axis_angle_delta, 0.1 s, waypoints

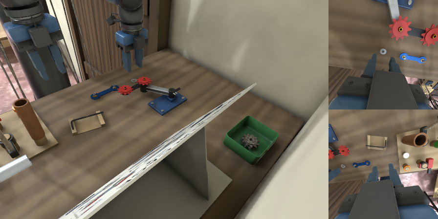R 303 -70 977, 8 6 -99, 1 -100 -6, 33. L 282 193 888, 0 0 -100, 2 -100 0, 38. Base. Camera 808 -184 1276, -51 53 -68, 68 73 6

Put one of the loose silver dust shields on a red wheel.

right position: 0.0 0.0 0.0; rotation: -0.61 0.79 0.10 0.4
left position: 0.0 0.1 -3.7; rotation: 0.48 -0.83 0.28 0.2; gripper: 3.4
base: 0.0 0.0 0.0
